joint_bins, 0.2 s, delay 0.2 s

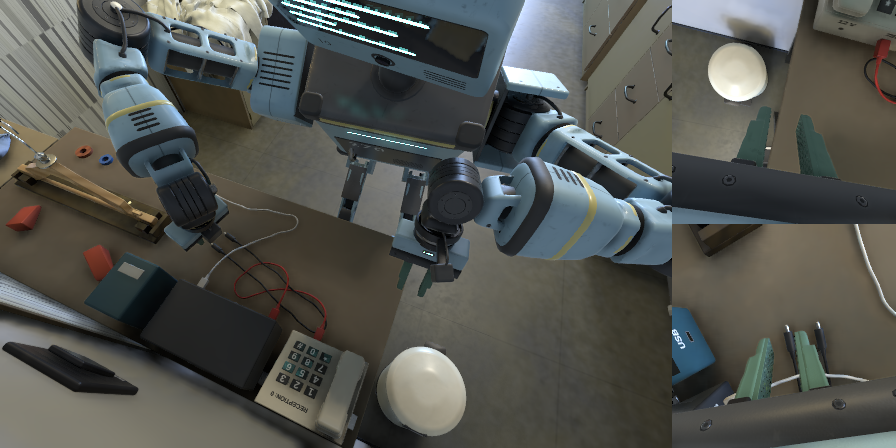R joints -8 137 37 116 -71 83 -18, 449 -333 74, -12 -32 -94, -94 34 0, 23. L joints 143 37 -88 126 -90 90 -97, 455 118 133, 33 -3 -94, -9 -100 0, 27. Torso joints 285. Base. Camera 675 51 669, -49 -16 -86, -30 95 -1

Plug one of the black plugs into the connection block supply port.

117 129 129 130 120 122 137 53 129 129 128 129 128 128 128 62 127 128 128 128
